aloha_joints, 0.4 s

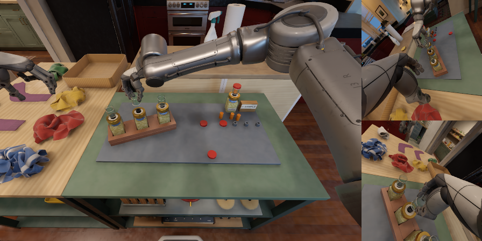R joints 102 26 -92 95 75 -38 46, 634 192 222, 1 5 -100, 55 84 5, 24, tips 15 30 134, 26 70 135, 7 70 135, -12 47 60. L joints 38 96 -22 102 124 -73 -38, 545 481 305, 0 0 -100, -54 84 0, 67, tips 12 -9 134, 25 -93 136, 7 -93 135, -11 -43 71. Torso joints 680. Base. Head 0 46. Camera 136 4 600, 69 0 -72, 0 -100 0
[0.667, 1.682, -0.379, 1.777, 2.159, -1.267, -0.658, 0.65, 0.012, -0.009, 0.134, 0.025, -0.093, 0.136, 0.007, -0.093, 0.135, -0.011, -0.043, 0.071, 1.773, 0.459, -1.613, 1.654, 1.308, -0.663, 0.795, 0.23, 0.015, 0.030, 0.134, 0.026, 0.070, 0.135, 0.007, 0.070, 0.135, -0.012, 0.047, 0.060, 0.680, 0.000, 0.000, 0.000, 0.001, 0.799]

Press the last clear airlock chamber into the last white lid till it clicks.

[0.666, 1.681, -0.379, 1.775, 2.160, -1.267, -0.659, 0.65, 0.012, -0.009, 0.134, 0.025, -0.094, 0.135, 0.006, -0.093, 0.135, -0.011, -0.044, 0.071, 1.766, 0.457, -1.617, 1.657, 1.280, -0.660, 0.810, 0.09, 0.016, 0.050, 0.128, 0.024, 0.060, 0.132, 0.006, 0.062, 0.132, -0.012, 0.047, 0.060, 0.680, 0.000, 0.000, 0.000, 0.002, 0.799]
